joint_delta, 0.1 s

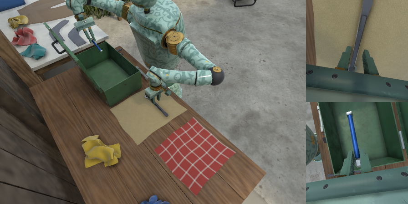R joints 127 55 -86 114 -86 95 -56, 463 -153 235, 0 47 -88, 100 -1 0, 15. L joints 87 88 -72 136 125 -110 172, 371 361 52, 0 0 -100, 100 -2 0, 28. Torso joints 187. Base. Camera 753 833 863, -36 -47 -81, -78 63 -2

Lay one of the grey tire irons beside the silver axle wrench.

R500500500500500500500485 L527489529493576433475500 B500500500
